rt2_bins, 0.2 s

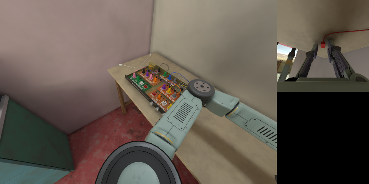R 111 -470 27, -54 8 -84, -15 -99 0, 30. Base. Camera 235 1 548, 67 0 -75, 0 -100 0

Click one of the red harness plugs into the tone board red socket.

0 128 128 128 128 128 128 255 128 128 128
